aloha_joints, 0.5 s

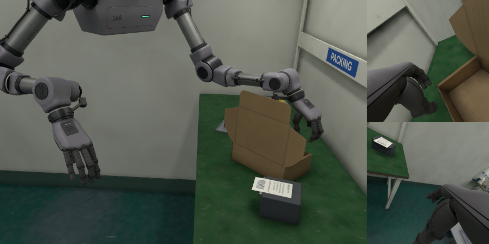R joints -33 37 130 14 -58 27, 335 -364 977, 0 0 -100, 100 0 0, 96, tips 15 -12 123, 26 105 124, 5 106 125, -16 106 122, -40 102 103. L joints 22 13 74 12 -57 -10, 608 382 933, 3 9 -100, -100 8 -3, 40, tips 15 -19 124, 23 -74 125, 5 -74 125, -11 -40 66, -27 -38 60. Torso joints 599. Base. Camera 1054 -696 1434, -66 65 -39, 70 72 2
[0.382, 0.222, 1.294, 0.218, -1.003, -0.169, 0.41, 0.015, -0.019, 0.124, 0.023, -0.074, 0.125, 0.005, -0.074, 0.125, -0.011, -0.040, 0.066, -0.027, -0.038, 0.060, -0.570, 0.643, 2.273, 0.249, -1.005, 0.478, 1.00, 0.015, -0.012, 0.123, 0.026, 0.105, 0.124, 0.005, 0.106, 0.125, -0.016, 0.106, 0.122, -0.040, 0.102, 0.103, 0.599, 0.000, 0.000, 0.000]

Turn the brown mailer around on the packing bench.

[0.515, 0.147, 1.046, 0.247, -0.930, -0.205, 0.41, 0.015, -0.019, 0.124, 0.023, -0.074, 0.125, 0.005, -0.074, 0.125, -0.011, -0.040, 0.065, -0.027, -0.038, 0.059, -0.571, 0.641, 2.273, 0.249, -1.005, 0.476, 1.00, 0.015, -0.012, 0.123, 0.026, 0.105, 0.124, 0.005, 0.106, 0.125, -0.016, 0.106, 0.122, -0.040, 0.102, 0.103, 0.599, 0.000, 0.000, 0.000]
